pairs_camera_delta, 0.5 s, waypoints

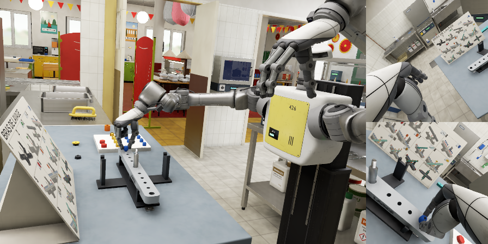R -223 91 1131, -8 97 22, -88 3 -47, 4, tips 16 35 134, 17 62 135, 7 49 68, -12 47 60. L 211 -64 599, -9 97 23, 92 -1 39, 104, tips 9 10 133, 25 -112 135, 7 -113 135, -11 -113 131. Base. Camera 440, 9 -97 -23

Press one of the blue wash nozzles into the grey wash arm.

R: position x=+1 y=+4 z=-1 rotation rx=+0.1 ry=+0.0 rz=+0.0 grip=-4 thumb thumb_x=+0 thumb_y=+22 thumb_z=-7 index index_x=+4 index_y=-22 index_z=-9 middle middle_x=+0 middle_y=+0 middle_z=+0 ring ring_x=+0 ring_y=+0 ring_z=+0 | L: position x=-1 y=+0 z=+0 | base forward=+0 left=+0 turn_left=+0.0
